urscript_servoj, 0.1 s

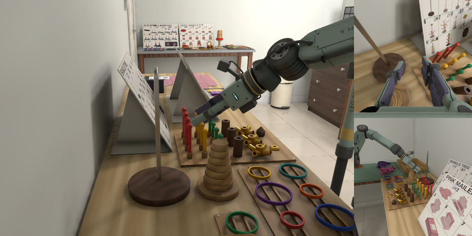R joints -47 120 95 133 110 22 -51, 639 -289 154, 36 -69 -63, -88 -48 3, 42. Torso joints 613. Base. Camera 1105 224 399, -57 -75 -34, -80 60 0
servoj([-0.8228, 2.0913, 1.6539, 2.3269, 1.9164, 0.3882, -0.8942])
rq_move(166)
set_torso([0.613])
set_base([0.000, 0.000, 0.0000])

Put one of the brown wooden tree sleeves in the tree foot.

servoj([-0.7419, 1.9449, 1.5849, 2.3959, 2.1198, 0.6755, -1.1340])
set_torso([0.614])
